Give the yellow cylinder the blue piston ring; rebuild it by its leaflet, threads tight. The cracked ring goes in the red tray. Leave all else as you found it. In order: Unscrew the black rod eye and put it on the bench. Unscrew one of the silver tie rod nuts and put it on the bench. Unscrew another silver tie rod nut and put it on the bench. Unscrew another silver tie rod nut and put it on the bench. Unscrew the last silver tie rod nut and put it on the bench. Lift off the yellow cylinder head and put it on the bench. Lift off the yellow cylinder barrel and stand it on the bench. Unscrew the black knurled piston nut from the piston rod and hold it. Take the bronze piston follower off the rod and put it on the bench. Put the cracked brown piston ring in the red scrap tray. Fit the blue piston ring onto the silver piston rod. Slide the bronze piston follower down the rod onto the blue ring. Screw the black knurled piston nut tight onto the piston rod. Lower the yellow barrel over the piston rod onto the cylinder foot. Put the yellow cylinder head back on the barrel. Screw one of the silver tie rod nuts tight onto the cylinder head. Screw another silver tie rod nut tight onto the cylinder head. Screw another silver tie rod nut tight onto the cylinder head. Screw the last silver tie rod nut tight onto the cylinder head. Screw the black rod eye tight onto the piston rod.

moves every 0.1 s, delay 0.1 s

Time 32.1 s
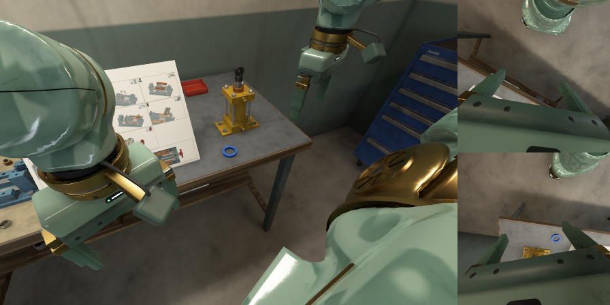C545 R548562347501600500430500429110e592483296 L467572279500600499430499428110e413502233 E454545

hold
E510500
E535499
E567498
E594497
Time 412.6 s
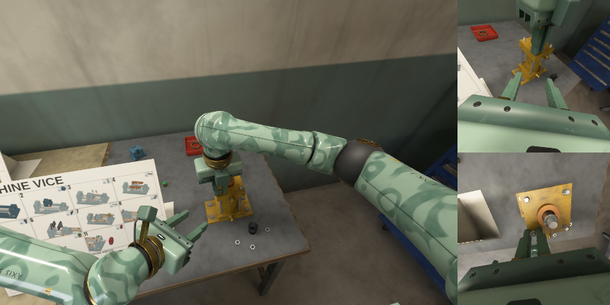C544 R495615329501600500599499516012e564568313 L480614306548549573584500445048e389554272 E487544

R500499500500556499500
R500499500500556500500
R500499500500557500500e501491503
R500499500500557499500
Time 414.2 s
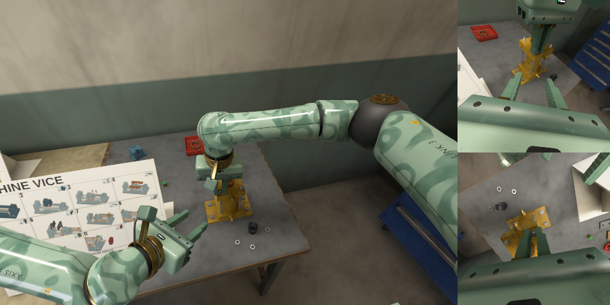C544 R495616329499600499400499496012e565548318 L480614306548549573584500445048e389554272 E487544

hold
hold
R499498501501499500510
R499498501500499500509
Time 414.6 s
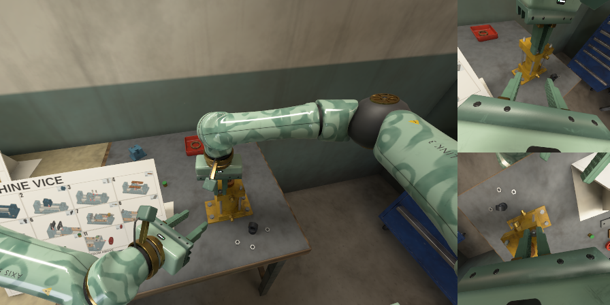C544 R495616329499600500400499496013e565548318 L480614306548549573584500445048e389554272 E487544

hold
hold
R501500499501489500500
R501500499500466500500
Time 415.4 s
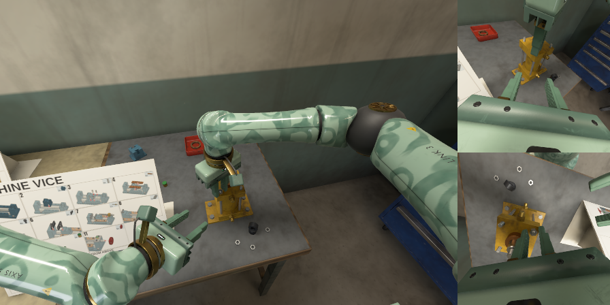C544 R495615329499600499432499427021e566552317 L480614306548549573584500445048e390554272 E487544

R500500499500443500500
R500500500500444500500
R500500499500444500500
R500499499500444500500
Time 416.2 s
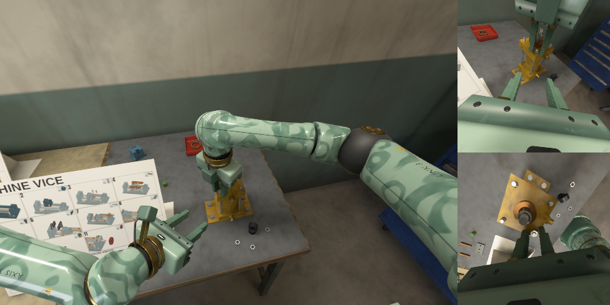C544 R495615329501600499585499447021e565563315 L480614306548549573584500445048e390554272 E487544

R500500500500444501500
R500500500500444501500
R500500499501443501500e498514495
R500500499501445501500
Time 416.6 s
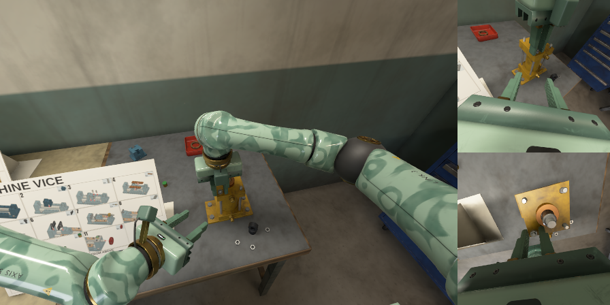C544 R495615329501600500595499531021e564568313 L480614306548549573584500445048e390554272 E487544

R500500500500444500500
R500499500500444500500e497513494
R500499499500444501500
R500500499500444501500
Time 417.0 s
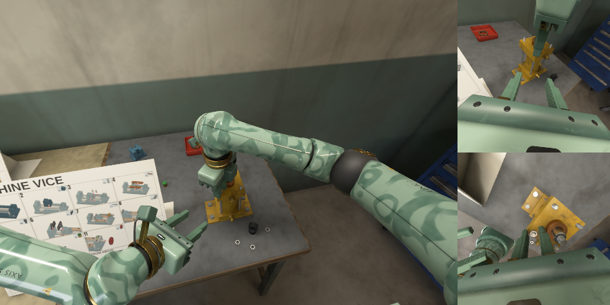C544 R495615329500600501538499592021e563573311 L480614306548549573584500445048e390554272 E487544

R500501499500444500500
R500500499500443500500e495514492
R500500499500455501486
R500500499500477500500
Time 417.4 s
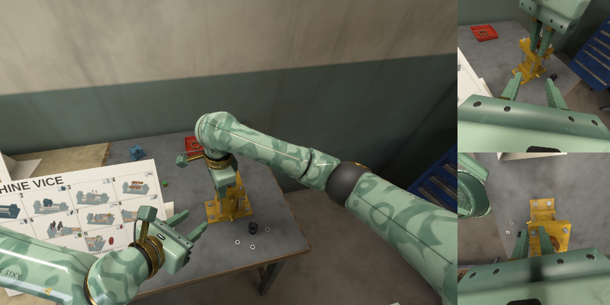C544 R495615329499600501456499590020e561579308 L480614306548549573584500445048e390554272 E487544

hold
hold
R500500499500512500500
R500500499500534500500e503495503
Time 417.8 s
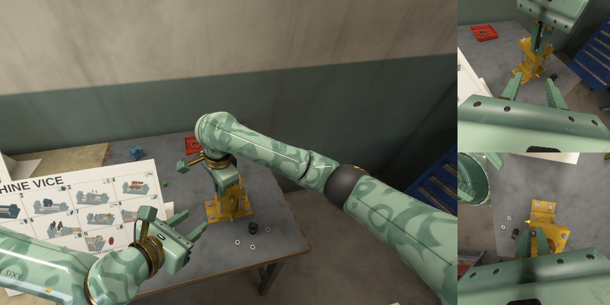C544 R495615329499600501452499588012e561580307 L480614306548549573584500445048e390554272 E487544

R501500500500551500504
R501500500500555499500
R501500500500556499500e503488506
R501499499500557499500
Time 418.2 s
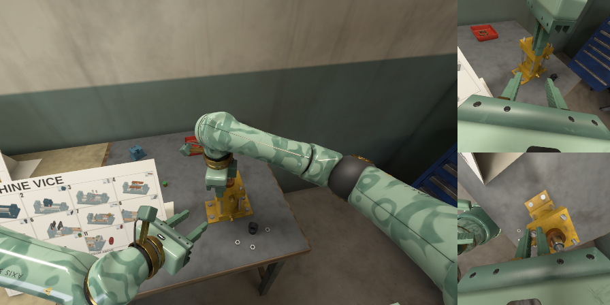C544 R495616329500600501520499598012e562576309 L480614306548549573584500445048e390554272 E487544

R501499499500557499500
R501499499500557499500
R501499499500556499500e501490505
R500499499500556499500
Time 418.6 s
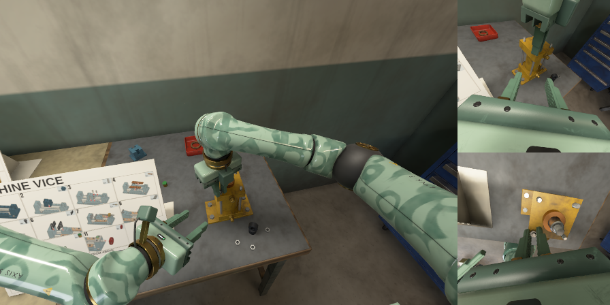C544 R495616329500600501588499547012e564571312 L480614306548549573584500445048e390554272 E487544

R500499499500556499500
R500499499500556499500
R500499499500557499500
R500499499500556499500e501490503
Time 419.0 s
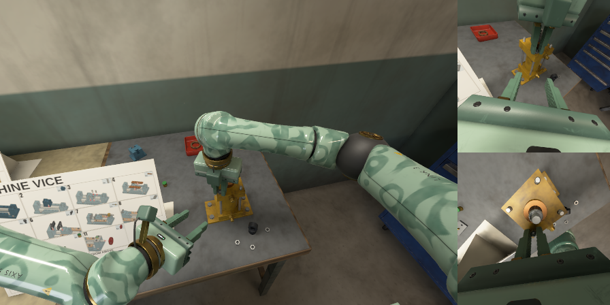C544 R495616329501600500588499452012e565564314 L480614306548549573584500445048e389554272 E487544

R500499500500556500500
R500499500500556500500
R500499500500556499500
R499499500500557499500
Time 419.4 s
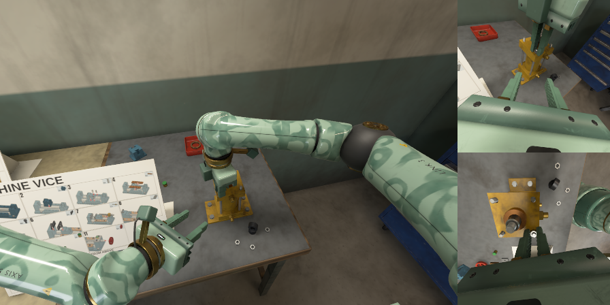C544 R495616329500600499531499405012e565561315 L480614306548549573584500445048e389554272 E487544

R499499500500556500500
R499499500500556500500
R499499501500557500500e500491502
R499499501500556500500
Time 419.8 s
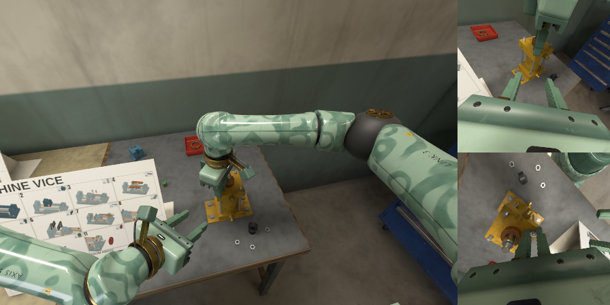C544 R495616329499600499447499415012e565555317 L480614306548549573584500445048e389554272 E487544

R499499501501557500500
R499499501501556500500
R499498501500544500500
R499498501500523500500
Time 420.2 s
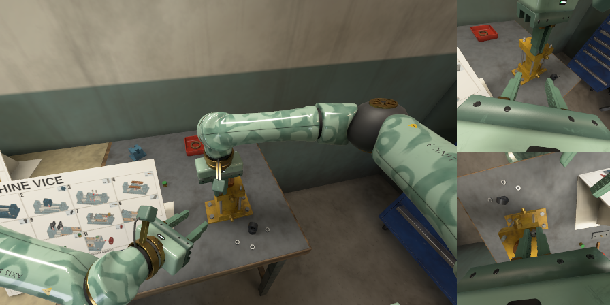C544 R495616329499600500401499483012e565550318 L480614306548549573584500445048e389554272 E487544

hold
hold
R499498501501500500510
R499498501501500500509
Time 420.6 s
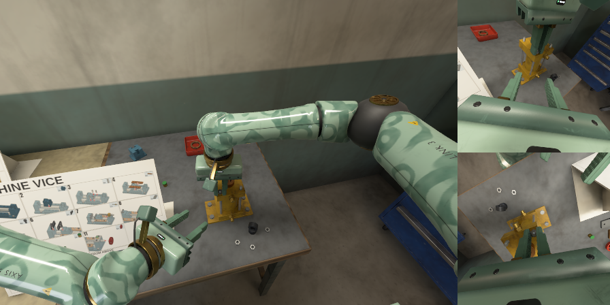C544 R495616329499600499400499496013e565549318 L480614306548549573584500445048e389554272 E487544

R500499501500496500500
R500500500500477500500
R501500499500456500500
R500500499500446501500
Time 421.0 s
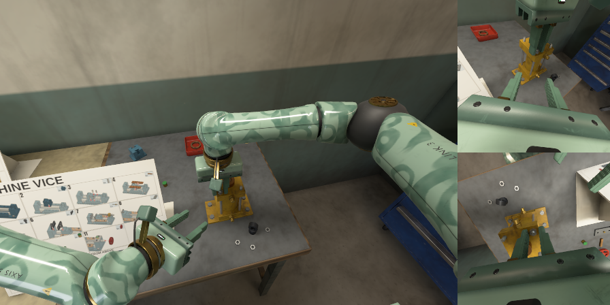C544 R495616329499600500404499471021e565550318 L480614306548549573584500445048e389554272 E487544

R500500499500444501500e502515497
R501500500500443500500
R501500500500444500500
R500500499500444500500
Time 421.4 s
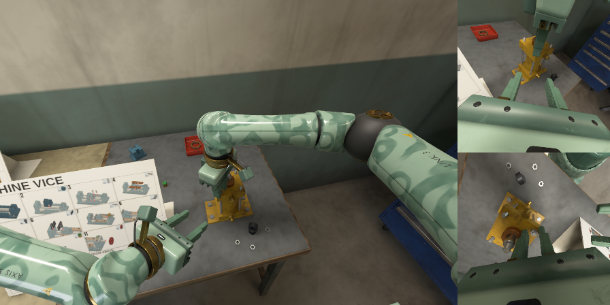C544 R495616329499600499470499405021e565557316 L480614306548549573584500445048e390554272 E487544

R500500499500444500500
R500500499500444500500
R500500499500443501500
R500499499500443501500e499514496
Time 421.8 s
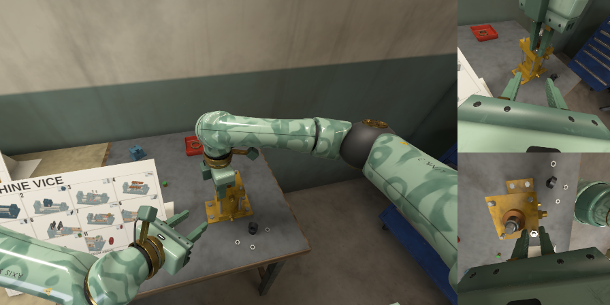C544 R495616329500600499544499410021e565560316 L480614306548549573584500445048e390554272 E487544

R500500499501444500500
R500500500501444501500
R500500500500444501500
R501500500500443500500
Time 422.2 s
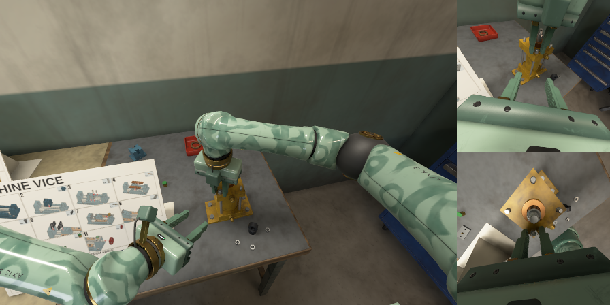C544 R495616329500600500597500476021e565565314 L480614306548549573584500445048e390554272 E487544

R501500499500444500500e498513495
R500500499500444500500
R500500500500444501500
R500500500500443501500
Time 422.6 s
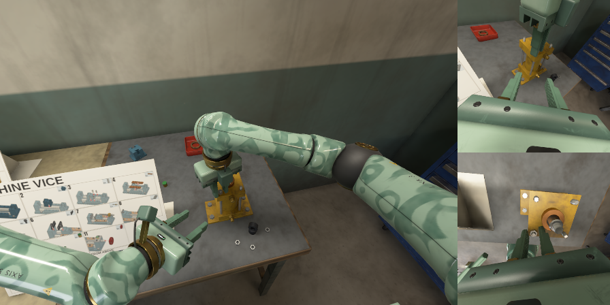C544 R495616329501600501574499567021e563572311 L480614306548549573584500445048e390554272 E487544

R500500499500443501500e497514494
R500500499500444501500
R500500499500444500500
R500499499500443500500e495513493
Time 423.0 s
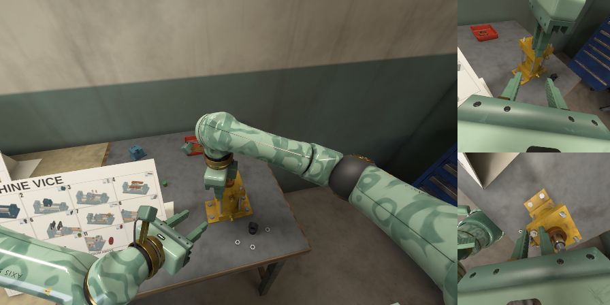C544 R495616329500600501507499600021e563576309 L480614306548549573584500445048e390554272 E487544

R500500499500446501486
R500500499500465501500
R500500499500488500500
R500500499
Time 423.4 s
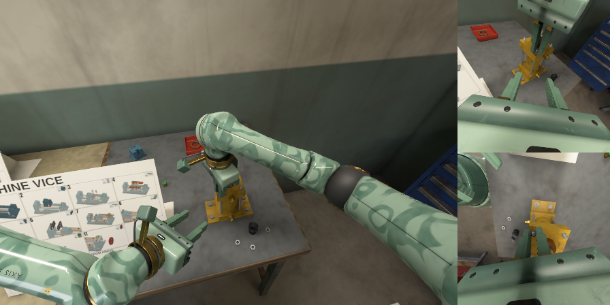C544 R495615329499600501446499584012e561581307 L480614306548549573584500445048e390554272 E487544

R500500499500503500500
R500500499500522500500e501497501
R500500499500544499500
R500500499500554499500
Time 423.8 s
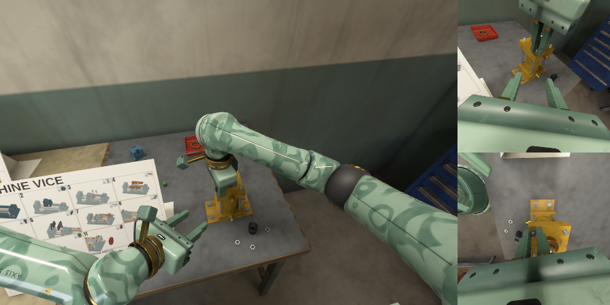C544 R495616329499600501467498594012e561580307 L480614306548549573584500445048e389554272 E487544

R500499499500557499500e504489507
R500499499500557499500
R500499500500555499500
R500499500500557500500
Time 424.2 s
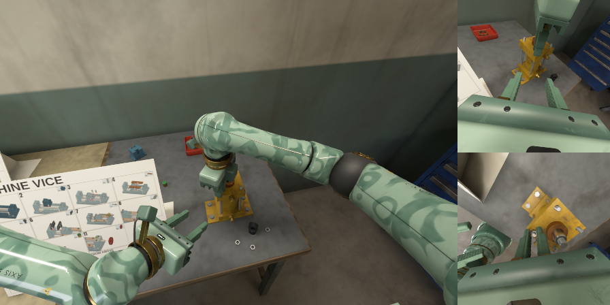C544 R495616329501600501550499586012e563575310 L480614306548549573584500445048e389554272 E487544

R500499500500557499500e502489504
R500499500500556499500
R500499500501556499500
R500499500501557499500
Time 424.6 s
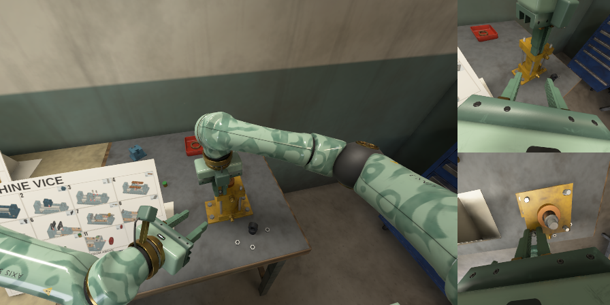C544 R495616329501600500599499517012e564570312 L480614306548549573584500445048e389554272 E487544

R500499500500557499500
R500499500500556499500
R500498500500557499500e501491503
R500498500500557499500
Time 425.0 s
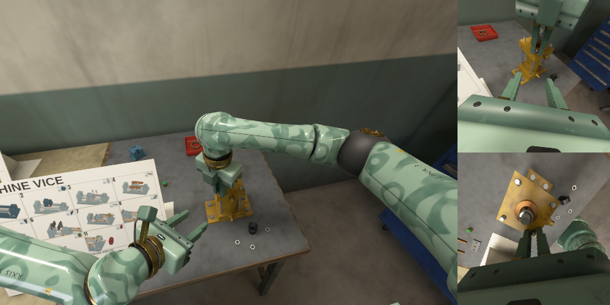C544 R495616329500600499576499435012e565564314 L480614306548549573584500445048e390554272 E487544

R500498500500557500500
R500498500500556500500
R500498500500556499500
R500498500500556499500
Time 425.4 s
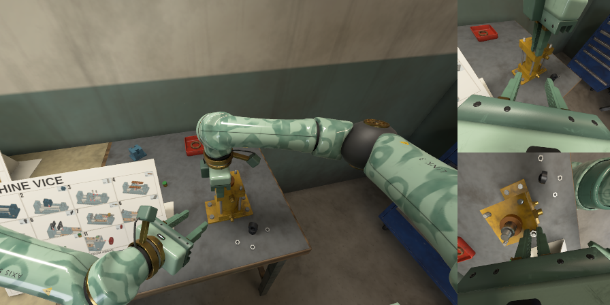C544 R495616329499600499499499400012e565560316 L480614306548549573584500445048e389554272 E487544

R500498500500557499500
R500498500500556500500
R500498501500557500500e500491502
R500498501500556500500
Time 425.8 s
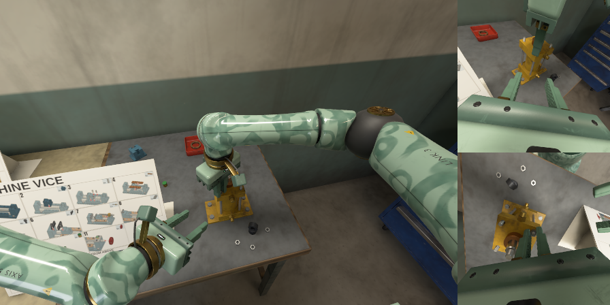C544 R495616329499600499422499437012e566554317 L480614306548549573584500445048e390554272 E487544

R499498501500553500500
R499498501500535500500
R499498501501513500500
hold
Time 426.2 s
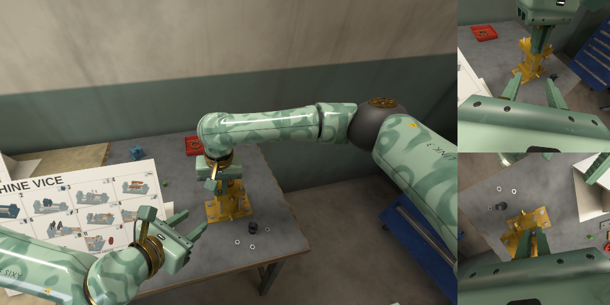C544 R495616329499600500400499495012e565550318 L480614306548549573584500445048e389554272 E487544

hold
R499498501500499500510
R499498501500499500509
hold
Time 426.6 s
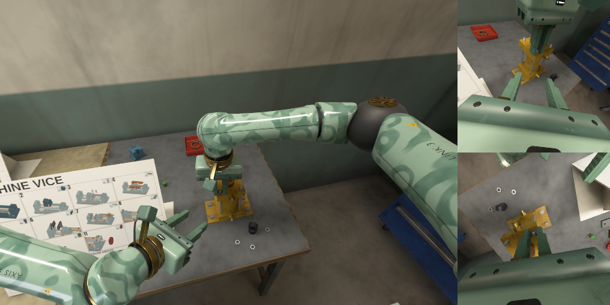C544 R495616329499600500400499496022e565550318 L480614306548549573584500445048e389554272 E487544

R500499499
R501499499501497500500
R501500499500478500500
R500500499500456500500
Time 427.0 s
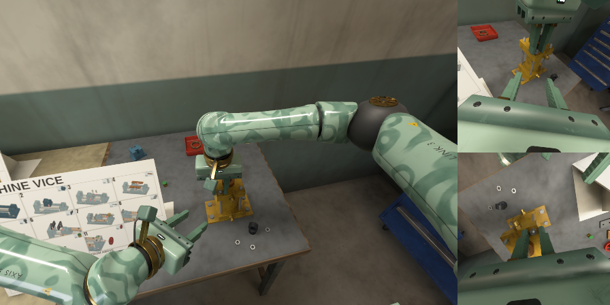C544 R495616329499600500401499489021e565550318 L480614306548549573584500445048e390554272 E487544

R500500500500445500500
R500500499500443501500
R500500499499444500500
R501500499500444500500e499514497
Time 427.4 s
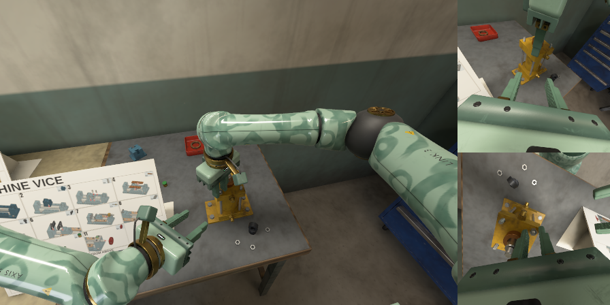C544 R495616329499600499441499419021e566554317 L480614306548549573584500445048e390554272 E487544

R501500499500443500500
R501500500500444500500
R500500499500444500500
R500500499500444501500
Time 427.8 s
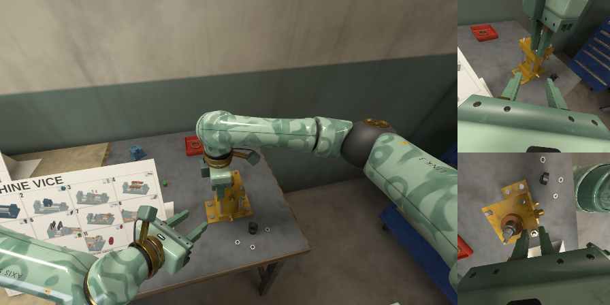C544 R495616329500600499524499403021e565559316 L480614306548549573584500445048e390554272 E487544

R500500499500443501500
R500500500501444500500e498513496
R500500499500444500500
R500500499500444500500
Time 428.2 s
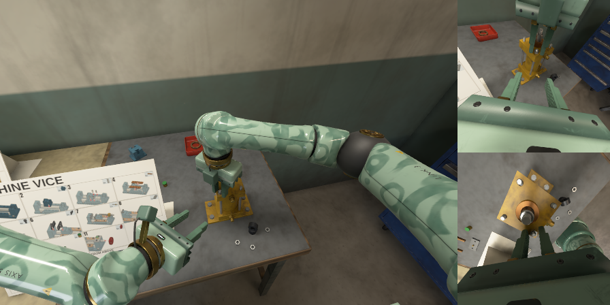C544 R495616329501600499594499466021e564566314 L480614306548549573584500445048e390554272 E487544

R500499500500443501500
R500500500500443501500
R500500500500443501500e498514494
R500500499500444501500
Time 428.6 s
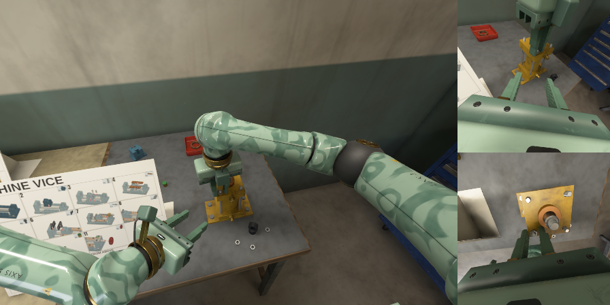C544 R495616329501600500587499550021e563571312 L480614306548549573584500445048e390554272 E487544

R500500499500443501500
R500500499500443500500
R500500499500443500500e496514493
R500500500500444501500
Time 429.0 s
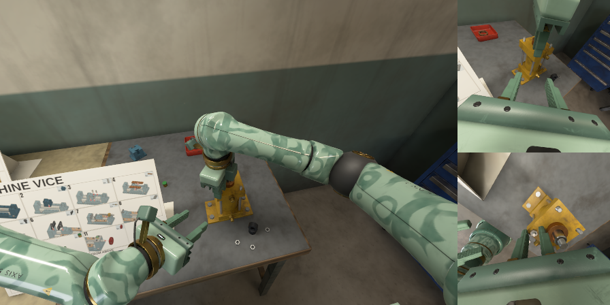C544 R495616329501600501528499596021e563574310 L480614306548549573584500445048e390554272 E487544

R500500500500444501500
R500500499500446501486
R500500499500466501500e497509494
R500499499500488500500
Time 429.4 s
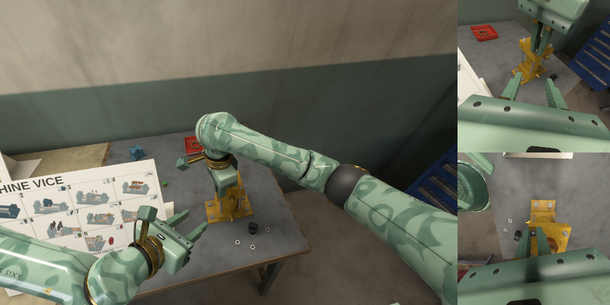C544 R495616329499600501450499586013e561580307 L480614306548549573584500445048e390554272 E487544

hold
R500499499500503500500
R500499499500523500500
R500499499500544499500
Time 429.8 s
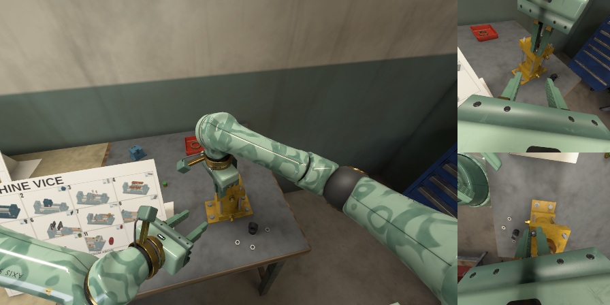C544 R495616329499600501451499587012e561581306 L480614306548549573584500445048e390554272 E487544

R500499499500554499500e504489507
R500499499500556499500
R500499499500557499504
R500499500500556499500e503488505
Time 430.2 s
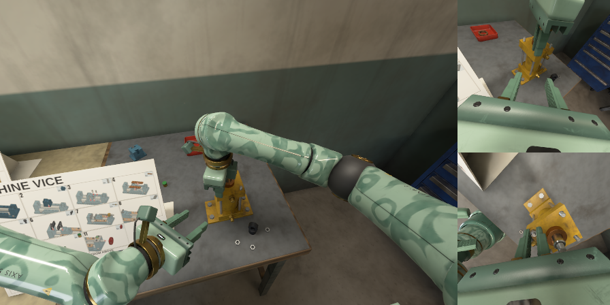C544 R495616329500600501531499595012e562576309 L480614306548549573584500445048e390554272 E487544

R500498500500557499500
R500498500501557499500
R500498500501557499500
R500498500500557499500e502489505
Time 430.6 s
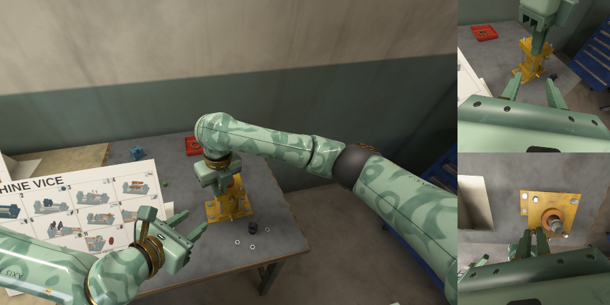C544 R495616329501600500593499537012e563571312 L480614306548549573584500445048e390554272 E487544

R500498500500556499500
R500498500500556499500
R500498500500556499500
R500498500500557499500
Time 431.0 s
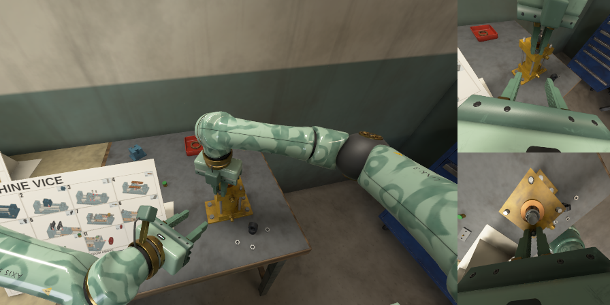C544 R495616329500600499588499453012e564566314 L480614306548549573584500445048e389554272 E487544

R500497500500556499500e501490503
R500497500500556499500
R500497500500557499500
R500497500500557500500
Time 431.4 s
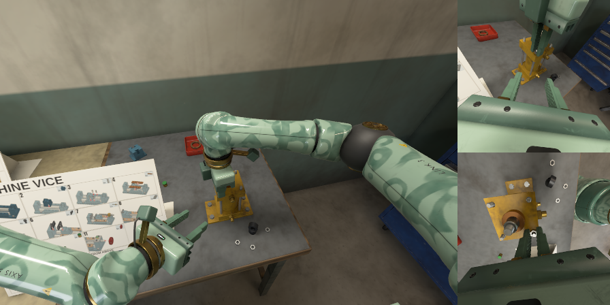C544 R495616329500600499521499402012e565561315 L480614306548549573584500445048e389554272 E487544

R499497500500556500500
R499497500500555500500
R499497501500556500500
R499497501500557500500e500489502
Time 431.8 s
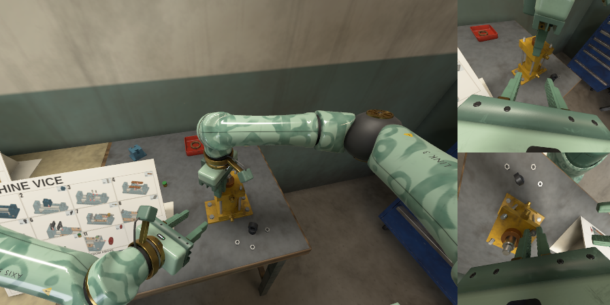C544 R495616329499600499430499429012e565554317 L480614306548549573584500445048e389554272 E487544

R499497501500556500500
R499496501500554500500
R499496501501535500500
R499496501501513500500
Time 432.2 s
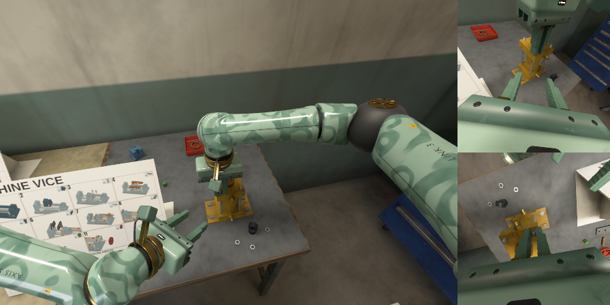C544 R495616329499600500400499493012e565550318 L480614306548549573584500445048e389554272 E487544

hold
hold
R499496501500499500510
R499496501500499500509
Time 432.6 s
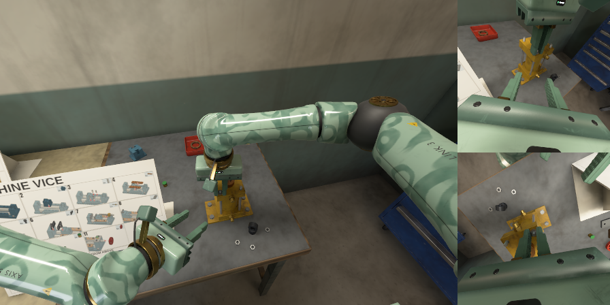C544 R495616329499600500400499496015e565549318 L480614306548549573584500445048e389554272 E487544

R500498500
R502491499501497500500
R504482498501493500500
R510484496500487500500
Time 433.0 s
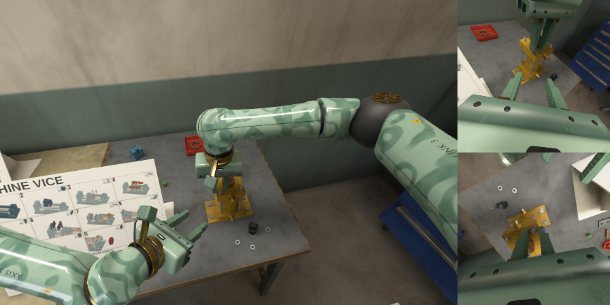C544 R495612329499600501400499492021e565548318 L480614306548549573584500445048e390554272 E487544

R519492495500481500500
R530504491500472500500
R539515488500464500500e539521489
R542524488500460500500e540526485
